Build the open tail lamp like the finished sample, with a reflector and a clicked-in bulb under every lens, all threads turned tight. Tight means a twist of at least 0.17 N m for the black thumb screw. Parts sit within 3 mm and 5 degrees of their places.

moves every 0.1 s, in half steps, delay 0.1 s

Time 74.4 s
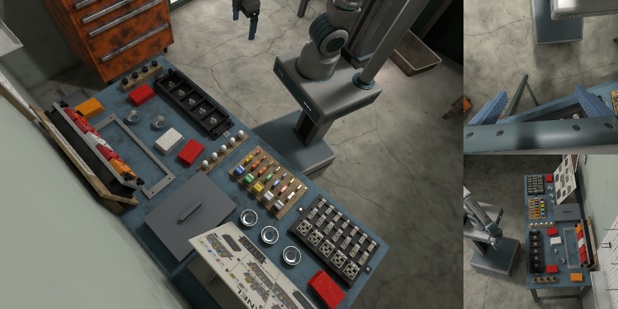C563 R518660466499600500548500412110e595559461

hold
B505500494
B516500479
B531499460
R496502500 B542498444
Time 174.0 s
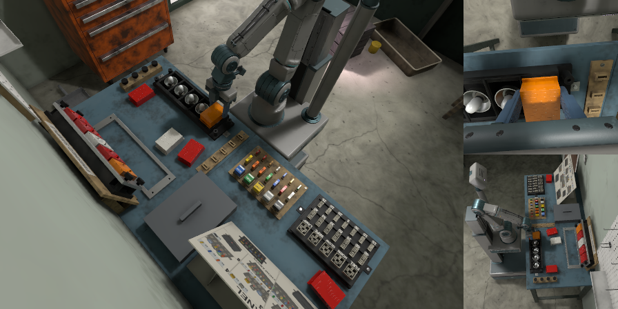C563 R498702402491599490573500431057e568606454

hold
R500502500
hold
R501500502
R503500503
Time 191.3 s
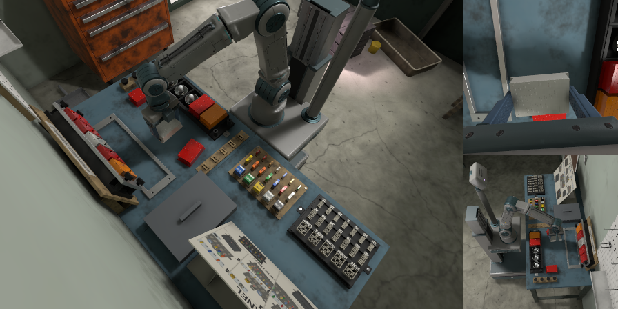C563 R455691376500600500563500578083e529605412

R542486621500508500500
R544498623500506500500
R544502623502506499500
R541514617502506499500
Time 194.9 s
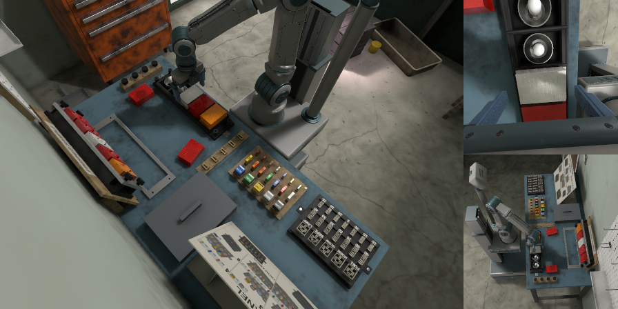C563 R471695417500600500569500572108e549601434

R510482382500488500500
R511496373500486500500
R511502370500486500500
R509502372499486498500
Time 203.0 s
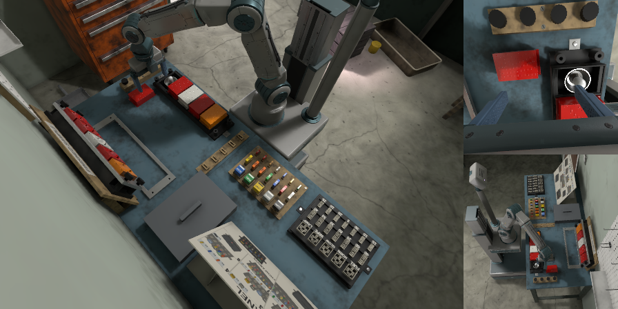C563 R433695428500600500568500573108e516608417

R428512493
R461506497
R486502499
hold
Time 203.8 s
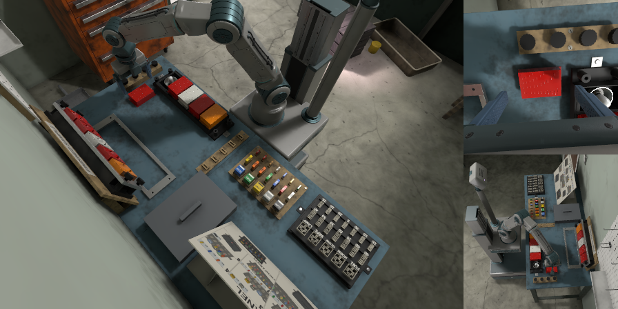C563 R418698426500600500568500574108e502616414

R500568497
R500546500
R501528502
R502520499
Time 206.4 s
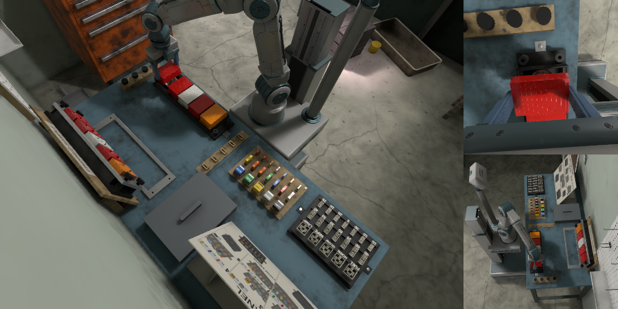C563 R447695442499600499569501572083e527604425

R500528500
hold
hold
hold
hold
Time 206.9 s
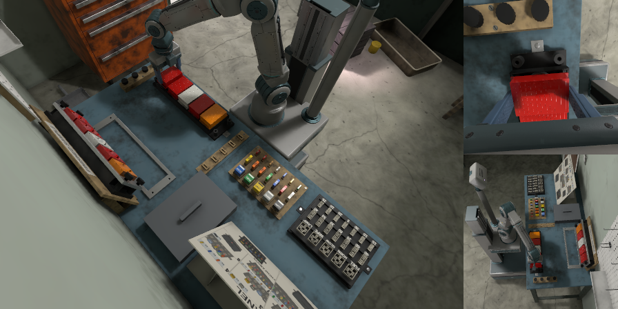C563 R447700442500600500569500572083e525605424

R500506500
R500514500
R500518500
R500512500500498500500
R500508500
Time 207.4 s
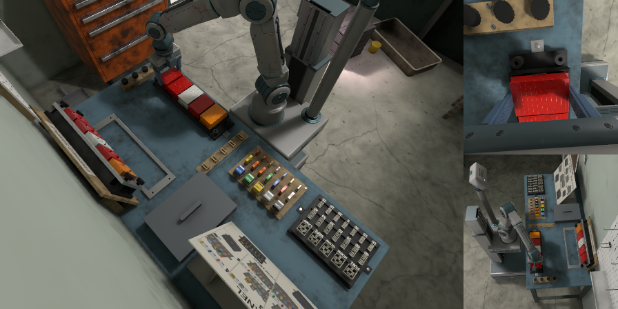C563 R447703442500600500569501572083e524605424

R500504500
hold
hold
R503502500
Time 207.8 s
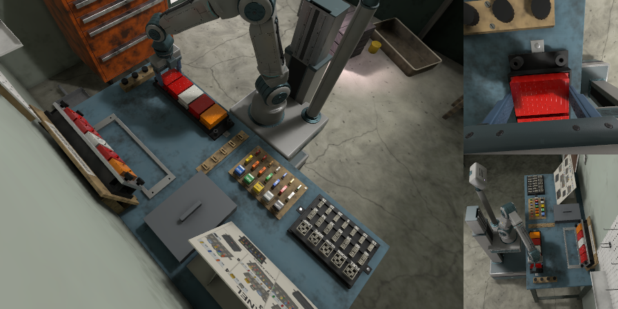C563 R447704442500600500569500573083e524605424

hold
R504502499
hold
hold
R500500500500500500500
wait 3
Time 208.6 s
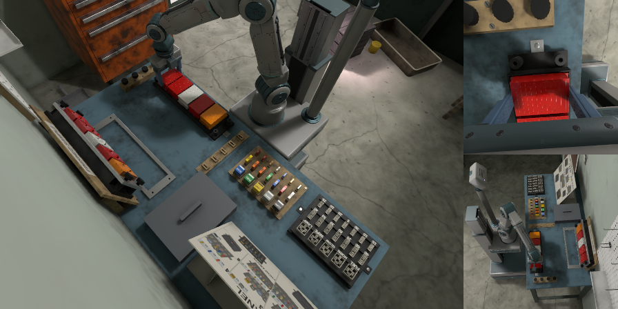C563 R447704442500600500569500573083e524605424

R500500500500500500525
hold
hold
hold
R500490500
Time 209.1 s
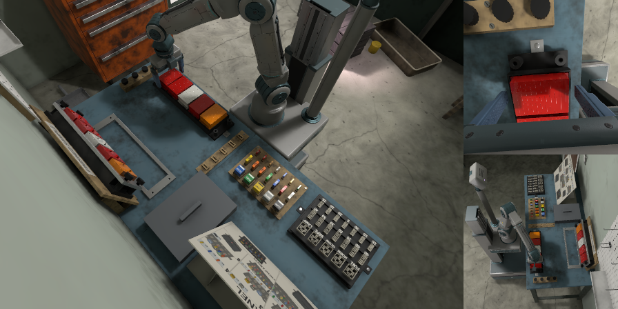C563 R447704442500600500569500573108e524605424

R502468499
R494450487
R471448456
R449464428
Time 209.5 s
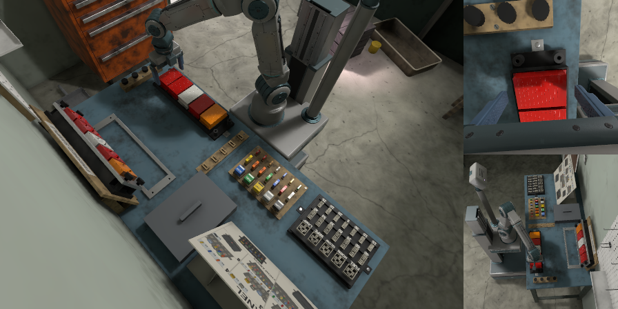C563 R447698441499600500569500573108e527604425

R435486408
R433502402
R430510399
R429510400
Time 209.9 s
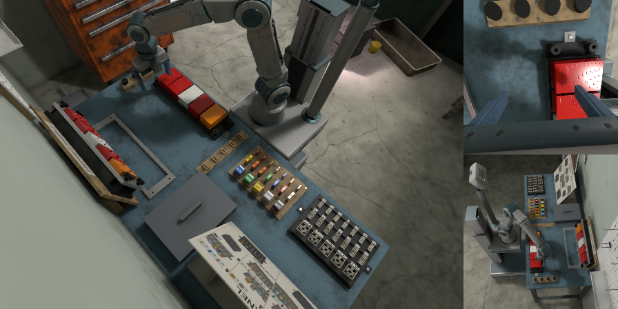C563 R437693427500600500569500573108e519607418

R430510399500500500500
R433508402e441542445
R437508407
R443508417
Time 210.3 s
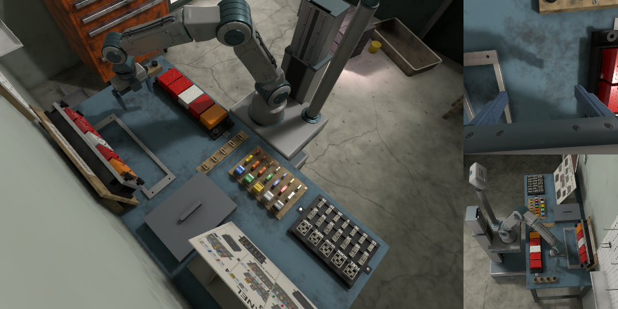C563 R422696404500600500569499573108e506615408

R452508434
R466504453
R484502475
hold
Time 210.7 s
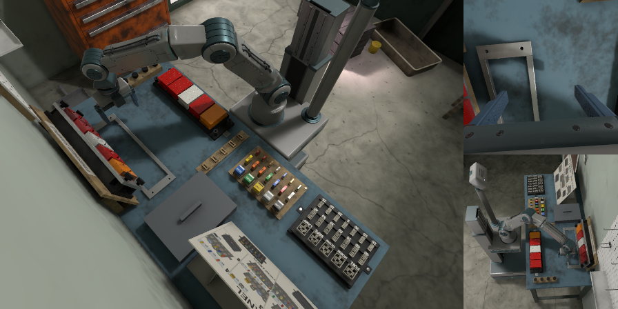C563 R412697389500600500569499573108e497623401

hold
hold
hold
R516506481500500500460
R533514462500500500460
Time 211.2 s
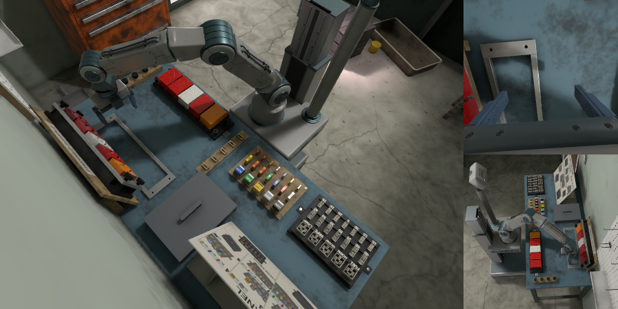C563 R411697388500600500569500573108e497623401

R555522438500500500460
R564528427500500500462
R564542427
R555554438e528498468
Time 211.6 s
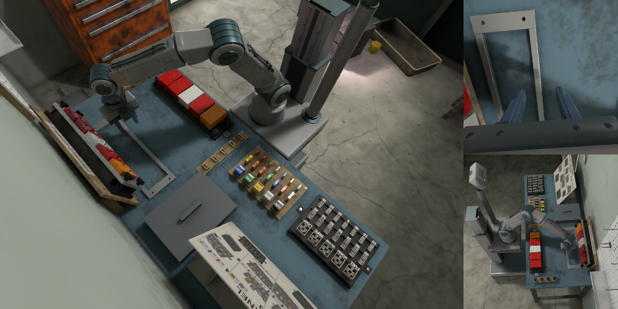C563 R421701377500600500569500573032e503620398

R533562462
R514558483
R502538499
hold
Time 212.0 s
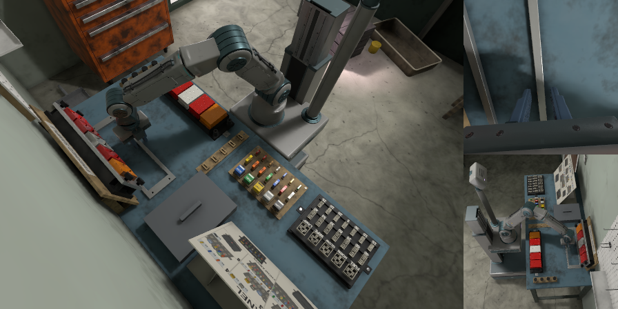C563 R428713368500600500569500573030e506621392

hold
hold
hold
R500500500500500500470
hold
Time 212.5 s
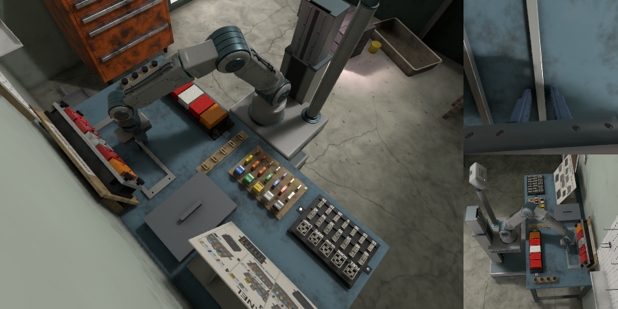C563 R428715369500600500569500573030e506621392

hold
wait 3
R500496500
R500490500
R501482502
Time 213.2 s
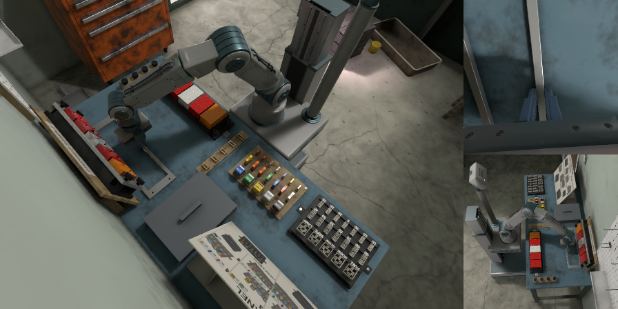C563 R428715369500600500569500573012e506621392

R503474503
R506468508
R512462511
R517456517
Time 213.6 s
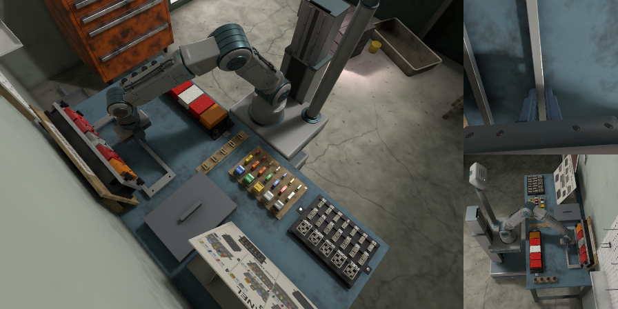C563 R429710369501600500569499573012e507620393

R522448523
R531440534503500500500
R543430545504500499500
R553432557506500498500
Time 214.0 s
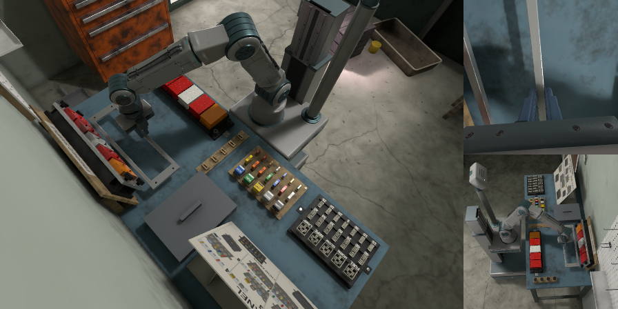C563 R434701374500600501569499573012e513615399

R564444569506500498500
R569464575506502498500
R574480579506502498500
R574492581507500496500
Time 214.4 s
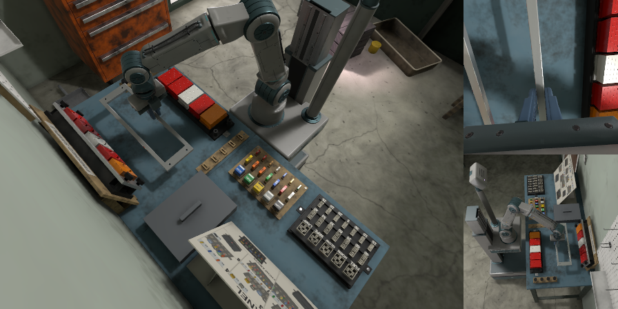C563 R446690387502600506569495572012e525607410

R575496583507500496500
R577498582507500496500
R577498582507500496500
R576500580506500498500
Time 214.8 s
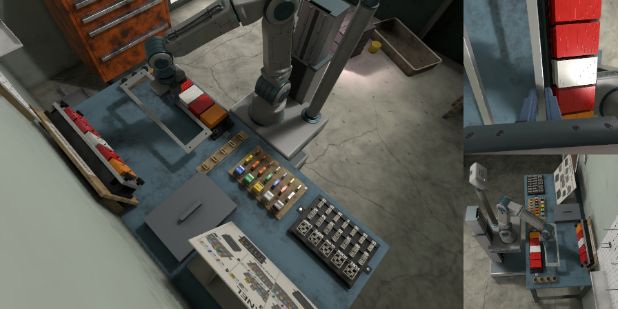C563 R461689404504599511569489571012e538602423

R572502578506500498500
R568504571506500498500
R558504559
R539504540e533504543
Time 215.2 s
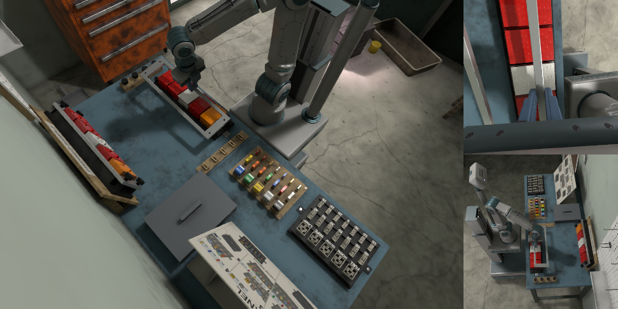C563 R475690420506599516569485571012e551601436

R517500520e514502522
Re501502507
R499498498
hold
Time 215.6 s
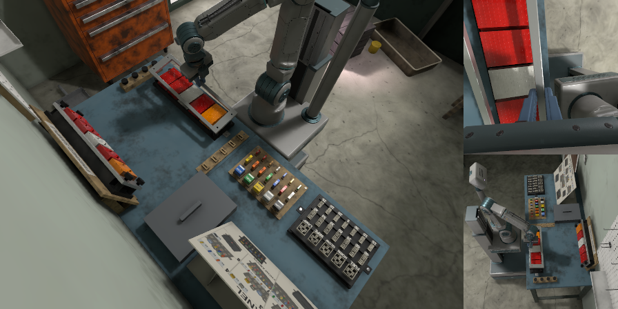C563 R480690425506598516569484571012e555602442

hold
hold
R500508500502500499500
R500516500
R500520497502502499500
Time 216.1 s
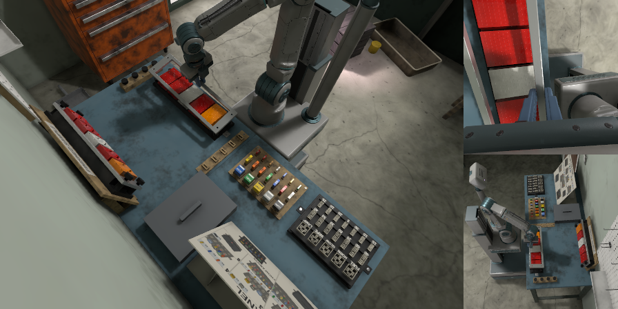C563 R480691425507598517569483571012e555602441

R502516499
R503510503
R505504506
R505500506
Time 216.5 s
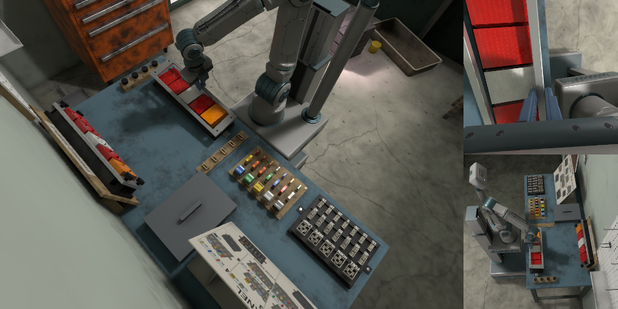C563 R481695425508598518569482570012e553602440

R504498505
R503498503
hold
hold
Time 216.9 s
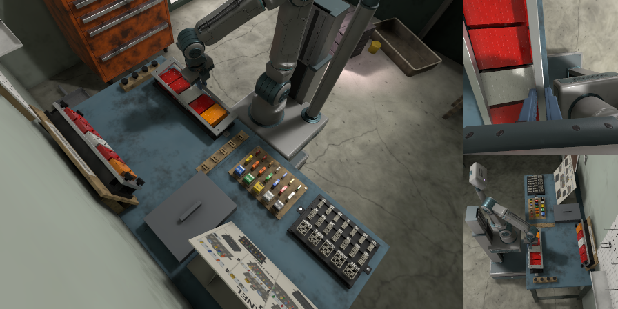C563 R481695426507598518569482570012e554602440

hold
hold
R501504502495498507500
R501510502491498511500
R501510502488498510500
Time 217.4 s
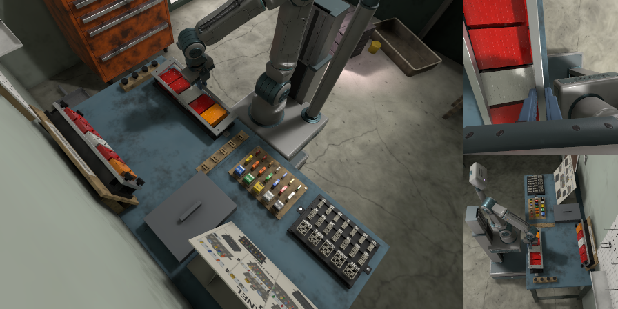C563 R481695426506598517569484570012e555602441

R501506502491498508500
R500504500
R499504498
R499506498502500499500
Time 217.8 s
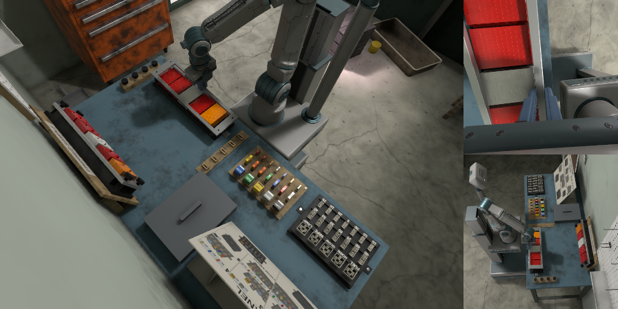C563 R482697427500599511570492571012e558602445

R500506497
hold
R500500500500500500500
hold
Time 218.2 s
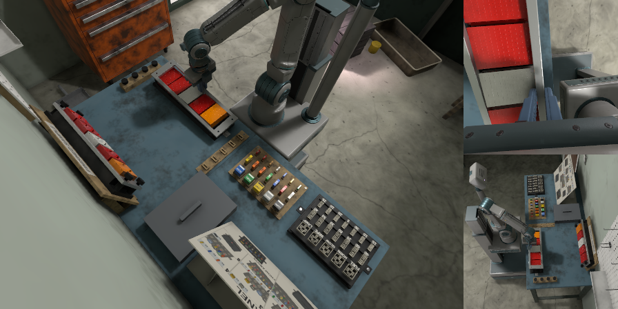C563 R481699426501599512570491571012e557602443

hold
hold
R500500500500500500532
hold
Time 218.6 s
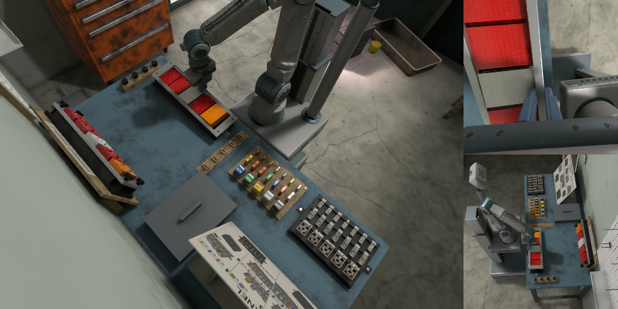C563 R481699426501599512569490571012e556602443

hold
R497502497
R499496498500502500500
R496476501498510501500
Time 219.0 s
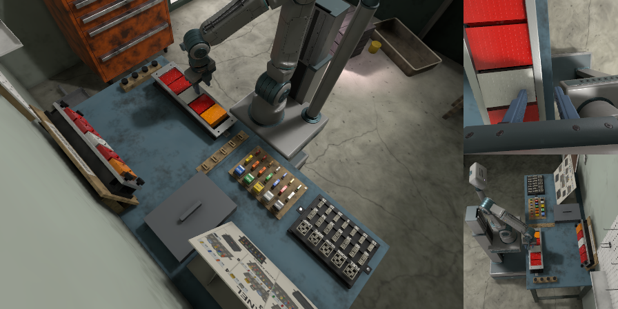C563 R481699426501599512570490571044e556602443

R485456507498522501500
R460456524496548501500
R432472537496574501500
R418492543494590502500
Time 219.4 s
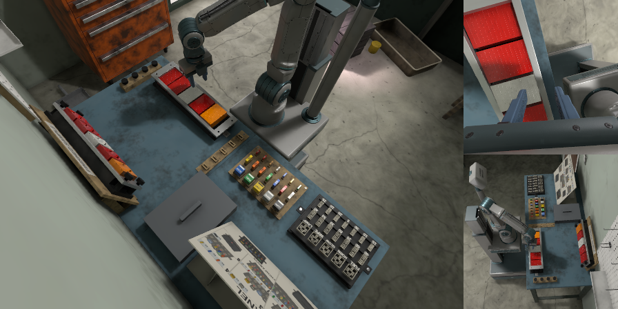C563 R478692428503599510581492559044e556602442

R420502542495596504500
R423506542495598507500
R420506542498596507500
R420508544498592507500
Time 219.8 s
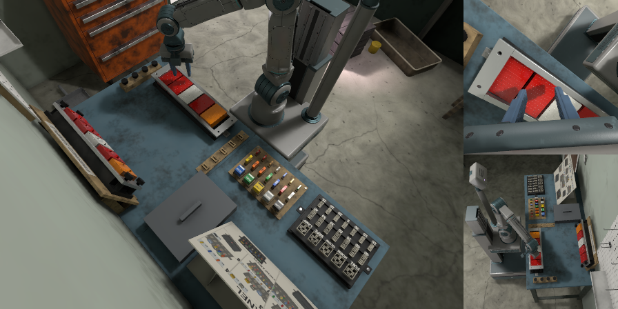C563 R459692438504600502599496488044e541602430

R418508543498588507500
R427506541501572507500
R442504533501552504500
R466504518500526503500
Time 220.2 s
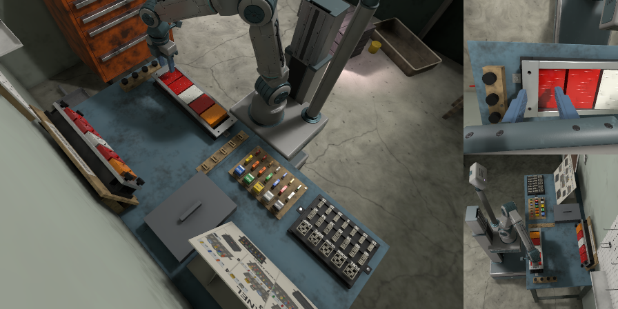C563 R444693446501600500577499437044e524605422

R487502506500510503500
hold
hold
hold
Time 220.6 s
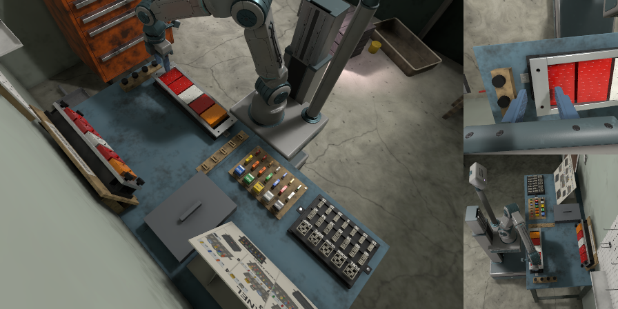C563 R441693448500600500572500430044e520607420

R500514500
R500528497500498500500
R500530497
R502520499
R501512502
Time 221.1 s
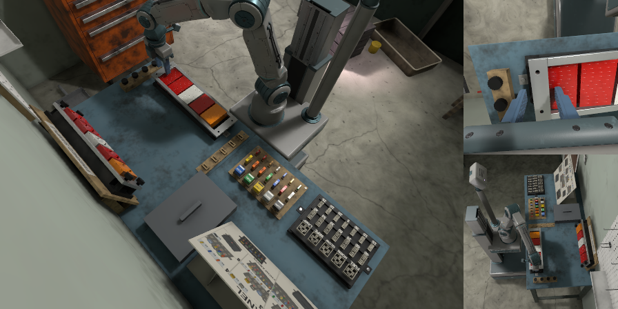C563 R441697447500600500572500431044e518607420

R500508500
R500504500
hold
hold
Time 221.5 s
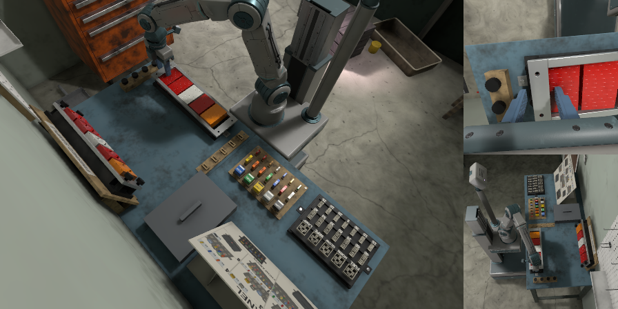C563 R441699447500600500573500431044e518608419

R500500500500500500466
hold
hold
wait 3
R500498500503500497500
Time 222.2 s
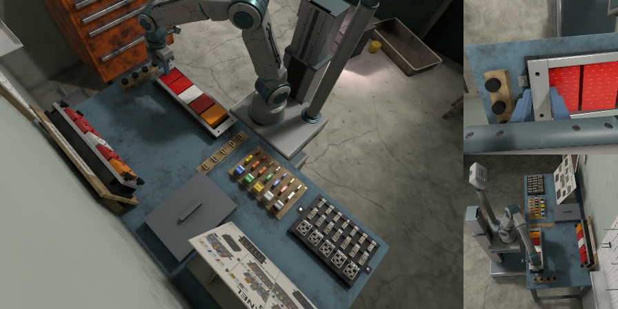C563 R441699447500600500573500431028e518608419

R500494500508500494500
R497492503509500492500
R491494508505500493500
R486498514
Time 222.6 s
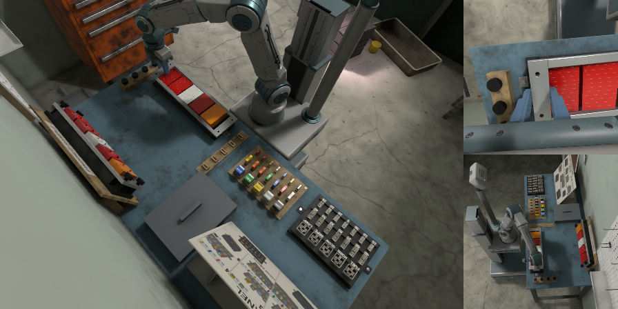C563 R441699448503600504573501431028e517608418

R486500514497500500500
R488498513497500505500
R492496509496500511500
R494498505499500511500
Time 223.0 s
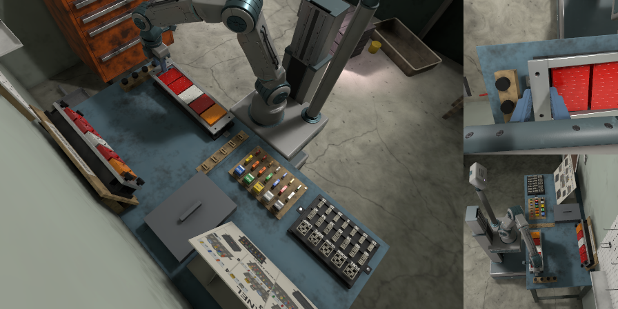C563 R438699451501600503573501431028e513609418

R497500503503500510500
R495502504505500509500
R495504504
R497504503
